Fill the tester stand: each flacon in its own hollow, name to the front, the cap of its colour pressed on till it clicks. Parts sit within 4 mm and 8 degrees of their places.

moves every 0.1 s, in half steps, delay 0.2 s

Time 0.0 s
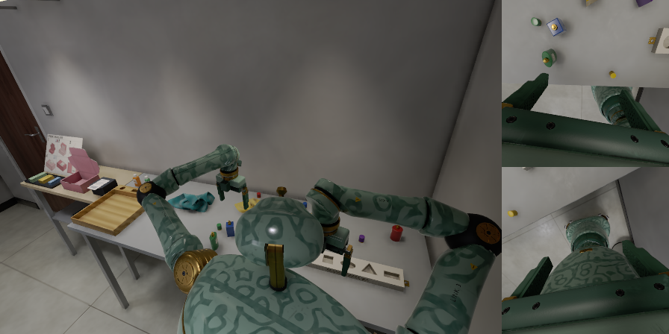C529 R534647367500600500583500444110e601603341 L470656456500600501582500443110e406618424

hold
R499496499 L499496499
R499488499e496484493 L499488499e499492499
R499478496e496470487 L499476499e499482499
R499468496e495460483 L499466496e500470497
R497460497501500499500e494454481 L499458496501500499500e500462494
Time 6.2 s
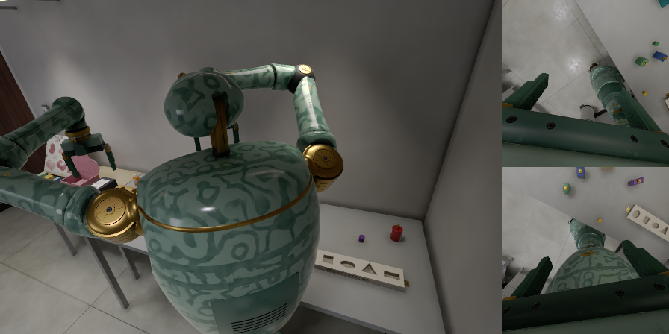C529 R465592436500600500596500529110e535542457 L356601442500600501596500528110e346562372

hold
hold
hold
hold
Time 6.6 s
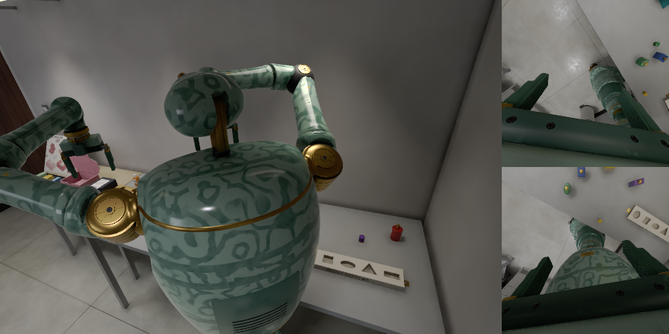C529 R465592436500600500596500530110e534542457 L355601442500600501596500529110e346562371

R500500497499500501500
R497504494496502504500
R491508490490506507500
R482512484480508510500e502524514
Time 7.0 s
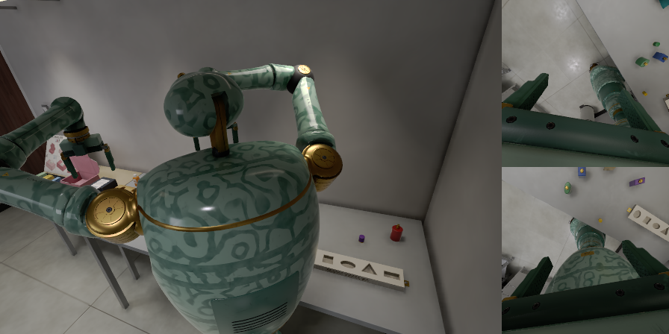C529 R465592436499600499596501529110e535543458 L355601442500600501596500529110e346562371

R476514476472512514500e508534520
R472514469465518518500e510550526
R468510462457522521500e513562529
R462504459448528523500e516572529
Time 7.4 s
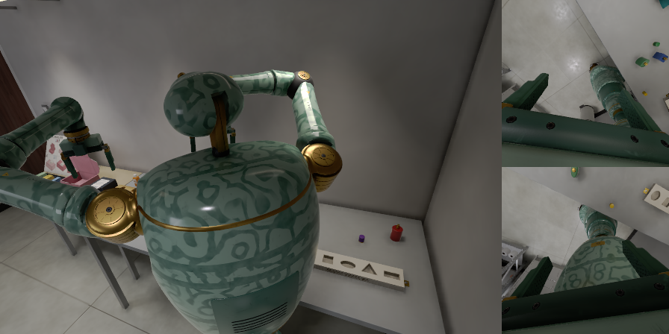C529 R460595432490598483597514520110e535548461 L355601442500600501596500529110e346562371

R458496457438534521500e520580528
R456484461428540520500e523592525
R453470470419546518500e525600521
R454456485409552513500e531606513
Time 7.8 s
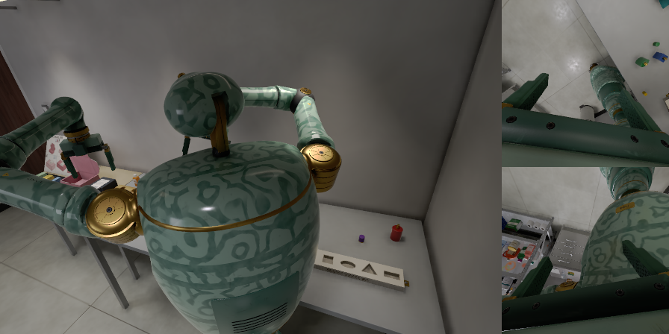C529 R452595423468581451594531488110e538563467 L355601442500600501596500529110e346562371

R457448507398554507500e537612504
R462444532388556502500
R469448564381558498500
R479460595376556495500
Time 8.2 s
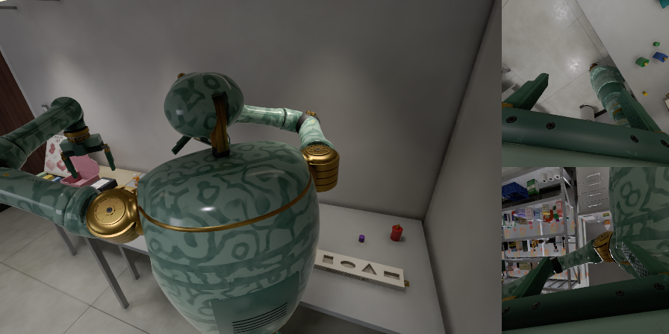C529 R442586421438533428577509437110e544585470 L355601442500600501596500529110e346563371

R491482623370554492500
R502512644366554490500
R517548658366552490500
R534584659367550492500
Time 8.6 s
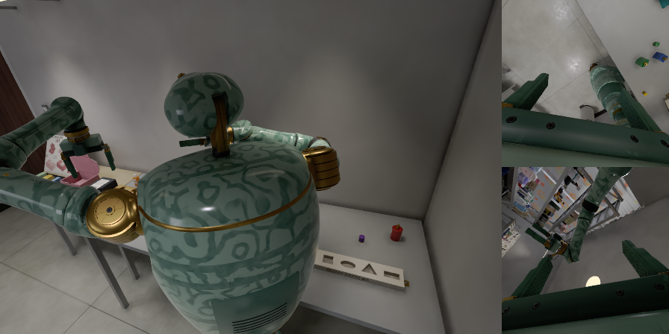C529 R438580447410476464542430442110e557613462 L355601442500600501596500529110e346562371

R552616648369550493500
R567644632374550493500e550568424
R582664610381550495500e548552426
R591676582391550497500e548540428
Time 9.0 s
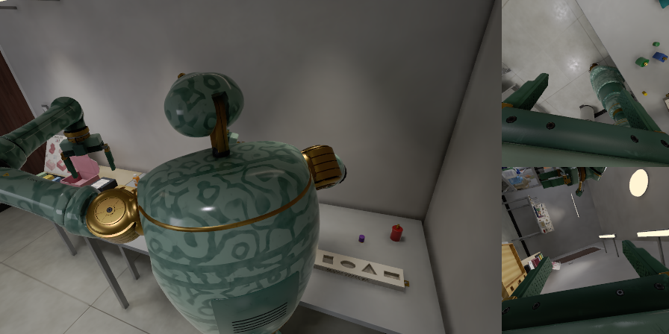C529 R446599476405475519527404508110e566626451 L355601442500600501596500529110e346562371

R598678554401550496500
R602672528410550493500
R602658504420546492500
R595640486431544493500e532506449
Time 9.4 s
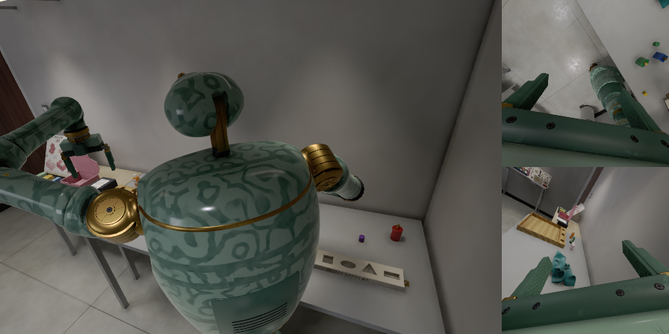C529 R466636492420511559538434564110e577635436 L355601442500600501596500529110e346562371

R587622477444540492500e527502459
R576600474454534491500e523502466
R565578473462528491500
R551558475472520493500
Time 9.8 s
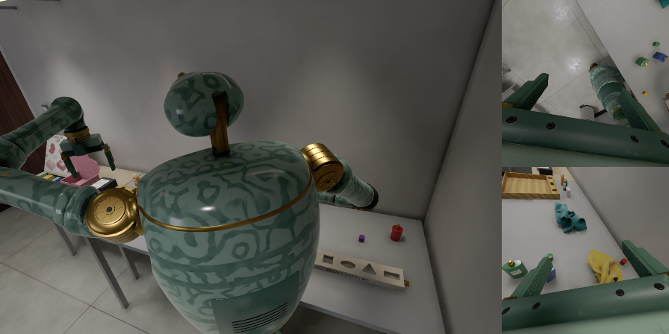C529 R486665489441545567557466574110e584637424 L355601442500600501596500529110e346562371

R533536483482514495500
R516518491490508498500
R504506496
hold
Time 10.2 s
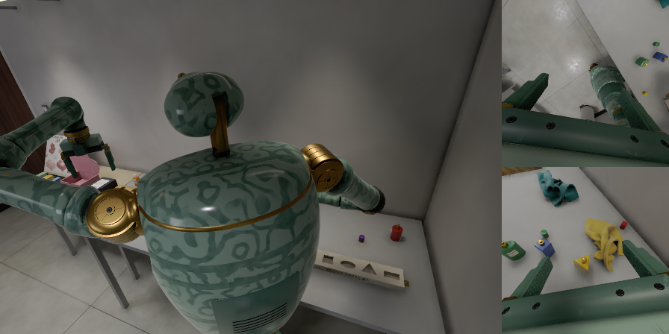C529 R495676485452560564566477571110e587637420 L355601442500600501596500529110e346562371

hold
hold
R498504510488520492491
R496512522475540488481
R496528525465554486500
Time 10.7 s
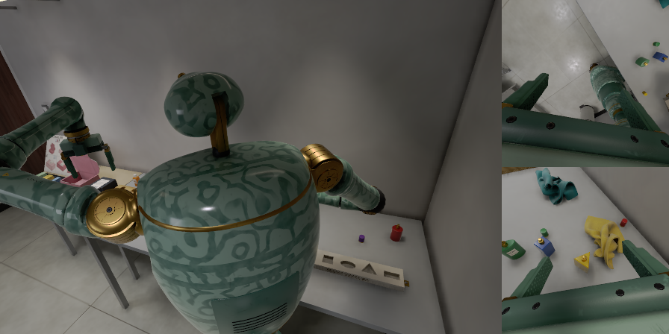C529 R496677485454562564568477570109e587637419 L356601442500600501596500529110e346562371

R499540523460564486492
R498544515455566490500
R497542511452566495491
R495540510455568501500
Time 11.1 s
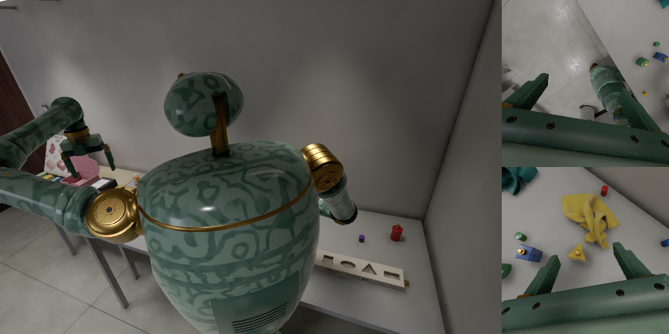C529 R495683490487581557590485541083e568650423 L355601442500600501596500529110e346562371

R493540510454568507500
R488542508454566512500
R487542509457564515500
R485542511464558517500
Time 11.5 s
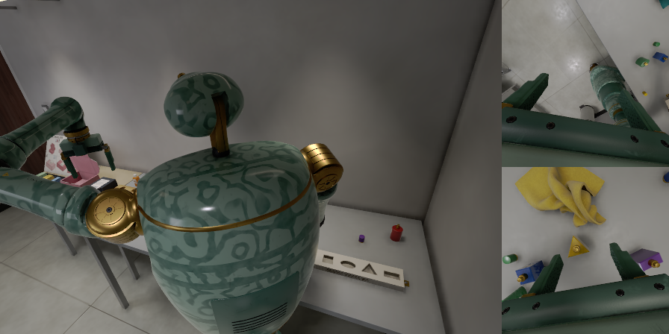C529 R494693493507596526600494496074e541656426 L355601442500600501596500529110e346562371

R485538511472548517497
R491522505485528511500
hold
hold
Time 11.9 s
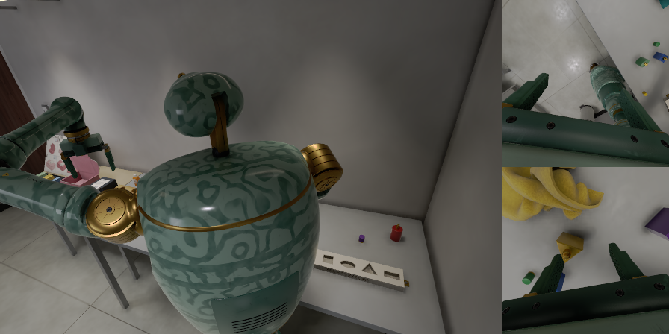C529 R492702495500600500591499458071e526652432 L355601442500600501596500529110e346562371

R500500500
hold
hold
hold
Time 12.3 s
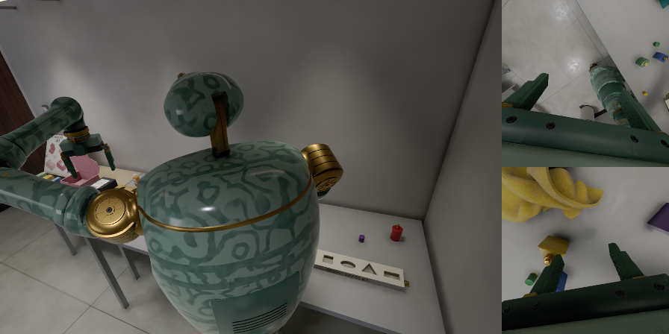C529 R491702495500600499590500457071e526652433 L355601442500600501596500529110e346562371

hold
R523484490500476500500
R546472479500452500500
R561480474501432501500e564514482
R568494470501418501500e581510482
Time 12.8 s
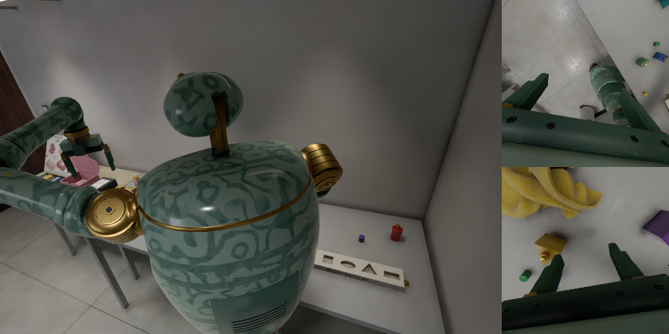C529 R494700494500600500595500468071e527653432 L355601442500600500596500529110e346562371

R568502470500412500500
R562504473500410500500
R561504474500410500500
R559504476500412500500
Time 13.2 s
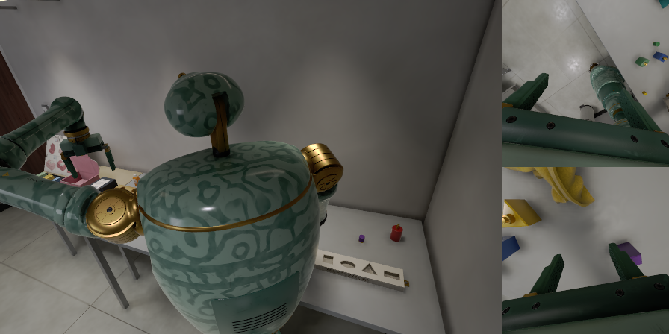C529 R508699488499600500596500528071e543655427 L355601442500600501596500529110e346562371

R559504476501412499500
R561504474501412499500
R565506470500414500500
R568508470500416500500
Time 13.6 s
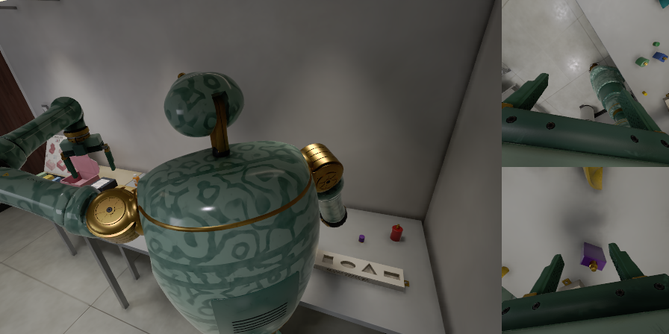C529 R521700483500600501557500582071e559653424 L355601442500600501596500529110e346562371

R562510473500430500500e554482470
R550510478500450500500
R527506488500474500500
hold
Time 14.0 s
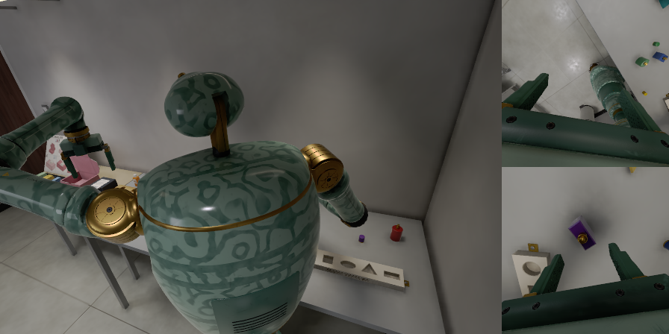C529 R535702477500600500504500600071e574648418 L356601442500600501596500529110e346562371

R501500499
hold
hold
B502503500
B506507500
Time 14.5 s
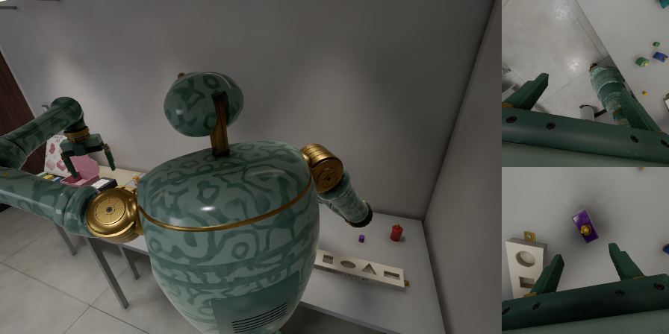C529 R537702476500600500496500600071e577647416 L355601442500600500596500529110e346562371

B511512501
B515518501
B519522500
B522526500
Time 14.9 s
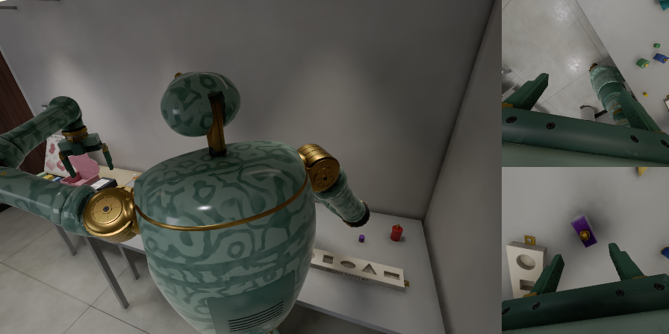C529 R534702477500600500496500600071e573647417 L352601443499600501596500529110e342562373

B525530501
B527532501
B529534500
B530536500
